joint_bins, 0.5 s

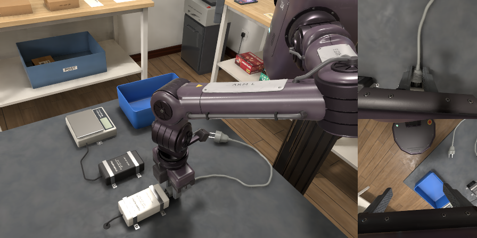R joints 162 14 -109 114 -54 63 -161, 307 16 1129, 0 0 -100, 0 100 0, 110. L joints -17 103 -3 111 -69 10 155, 350 435 820, -7 -7 -99, -67 74 -1, 22. Torso joints 653. Camera 317 874 1428, 7 -76 -65, -99 -15 8

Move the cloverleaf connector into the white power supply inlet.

128 127 128 127 128 128 128 255 115 132 138 121 132 130 125 0 128
